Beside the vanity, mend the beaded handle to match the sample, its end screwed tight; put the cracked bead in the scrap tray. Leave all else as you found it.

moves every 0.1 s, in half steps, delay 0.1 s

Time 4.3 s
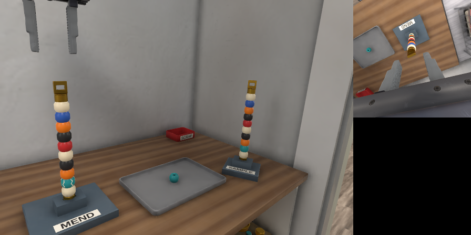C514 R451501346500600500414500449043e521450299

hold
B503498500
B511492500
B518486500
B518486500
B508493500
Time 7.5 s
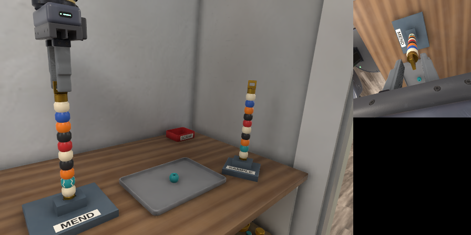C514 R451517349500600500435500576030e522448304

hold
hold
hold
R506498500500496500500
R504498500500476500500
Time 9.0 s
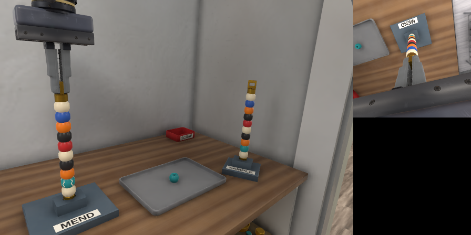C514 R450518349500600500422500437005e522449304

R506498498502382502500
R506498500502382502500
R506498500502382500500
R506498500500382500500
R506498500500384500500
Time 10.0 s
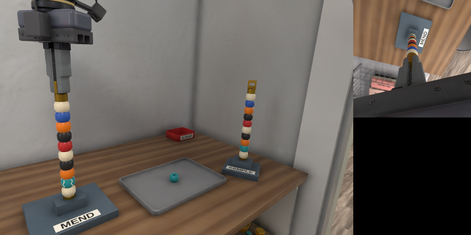C514 R450518349500600500596500471005e522449304

R506498500502388500500
R506498500502406500500
R504498500502432500500
R504498500502464502500
R504498500500486502500
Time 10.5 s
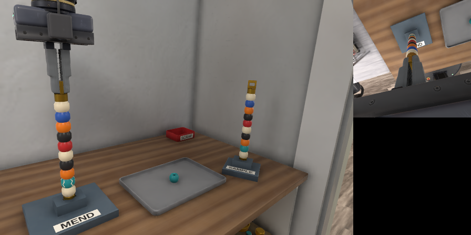C514 R451518349500600500579500561005e522449304

hold
hold
R504498500500500502526
hold
hold
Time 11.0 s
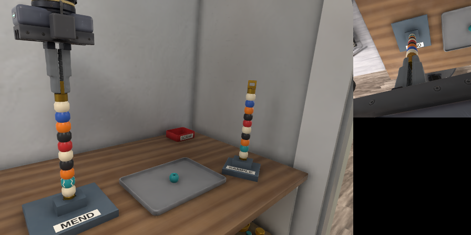C514 R451518349500600500572500569005e522449304

hold
hold
hold
R504500500500504500500
R504500500500526500500
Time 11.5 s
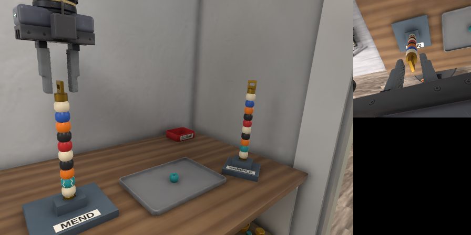C514 R451518349500600500572501569031e522449304

R502500500500552500500
R502500500500582500500
R502502500500606500500
R502502500498616500500
R502502498498618500500
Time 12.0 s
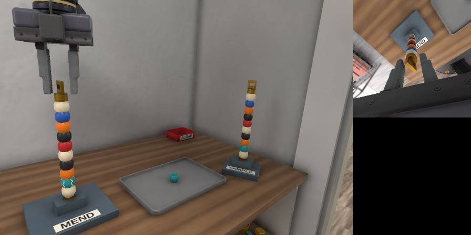C514 R451518349500600500596500529031e522449304

R502502500500620500500
R502502500500618500500
R502502500498620502500
R504502500498620502500
R504502500500618500500
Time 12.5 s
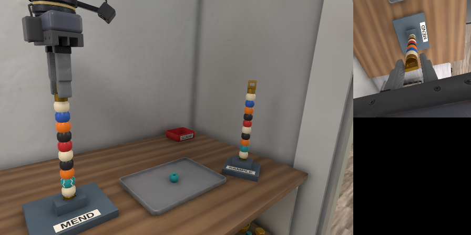C514 R451519349500600500569500427031e522449304

R502502500500618500500
R502502500498618500500
R502502500498618500500
R502504500498618500500
R502502498500618502500
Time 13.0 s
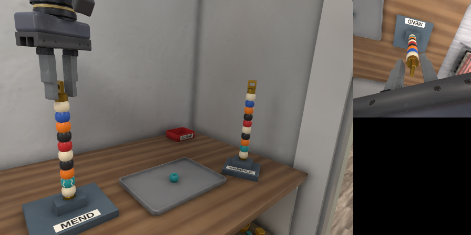C514 R451520349500600500466500406031e522449304

R504502500500620502500
R504502500498620500500
R502502500498618500500
R502500500498620500500
R502498500500618500500
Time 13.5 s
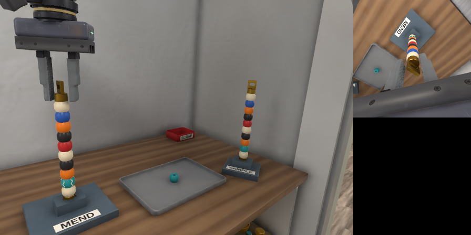C514 R451521349500600500400500500031e522449304

R502498500500618500500
R502498498500618502500
R504498500500620502500
R504498500498620502500
R502498500498614500500
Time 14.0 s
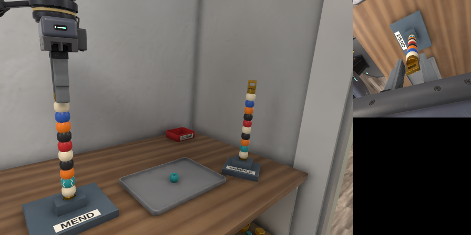C514 R451521349500600500456500590031e522449304

R502498500500592500500
R502500500500566500469
R502498500500536500500
R502498500
hold
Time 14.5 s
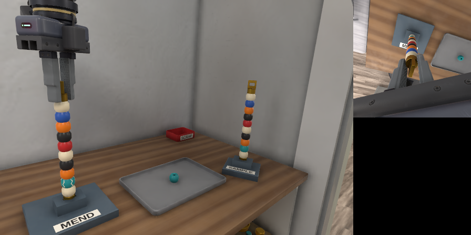C514 R451521349500600500528500596021e522449304

R502498500500496500500
R502498500500476500500
R502498500500448500500
R502498500500418500500
R502498500500394500500
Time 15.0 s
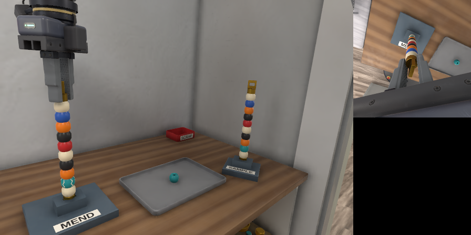C514 R451521349500600500510500600020e522449304

R502498498502384500500
R504498498502382500500
R502498498500382500500
R504498498500380500500
R504498498500382500500
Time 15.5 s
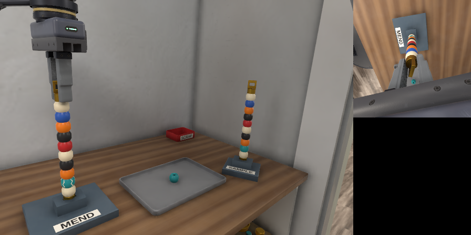C514 R451521349500600500419500558020e522449304

R504498496500382500500
R504498496502380500500
R506498496502382500500
R506498496500382500500
R506498498500380498500
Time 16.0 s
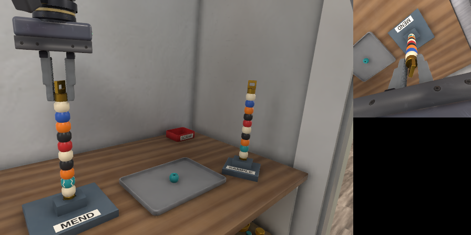C514 R450521349500600501407500464021e522449304

R506498498500382498500
R508498497502380498500
R508498497502382498500
R508498497502380498500
R508498499502380498500
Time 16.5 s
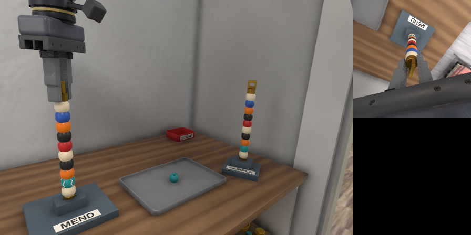C514 R450521349499600500502500400020e522449304

R508498499502380500500
R508498499502384500500
R506498500502382500500
R506498502502382500500
R506498502504382500500
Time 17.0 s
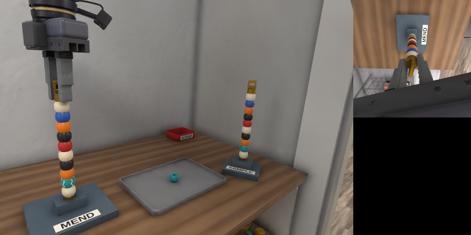C514 R450521349500600499591500458020e522449304

R506498502504382500500
R504498502502384500500
R504498502502408500500
R504498500502434500500
R504498500502462500500
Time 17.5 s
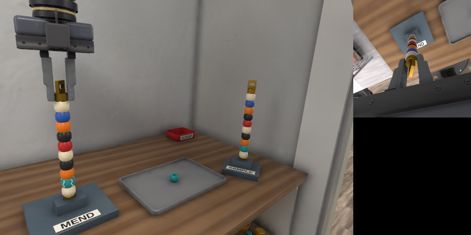C514 R451521349500600500583500556020e522449304

hold
hold
hold
R504498502500500500510
hold
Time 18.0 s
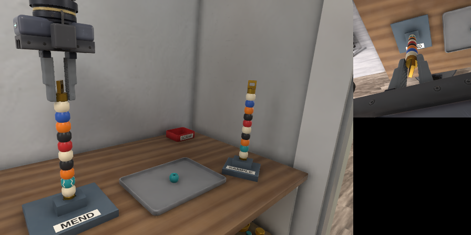C514 R451521349500600500572500569020e522449304

hold
R502498498
R502498498500514500500
R502498500500538500500
R502498500500566500500
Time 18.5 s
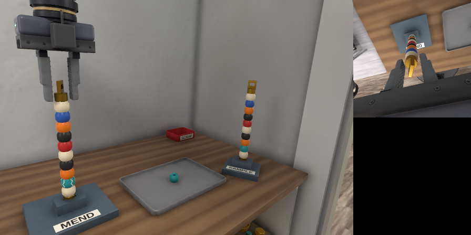C514 R451521349500600500577500563030e522449304

R502500500500594500500
R502498500498612500500
R502498500498618502500
R504498500500618500500
R504498500500620500500
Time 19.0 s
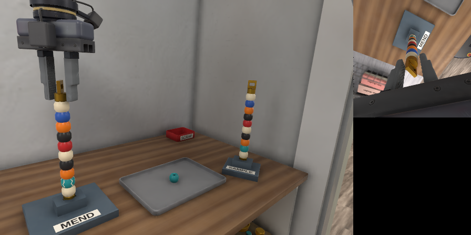C514 R451521349500600500597500475030e522449304

R502500500498620500500
R502498500498618500500
R502498500500618500500
R502498498500620500500
R502498498498618502500
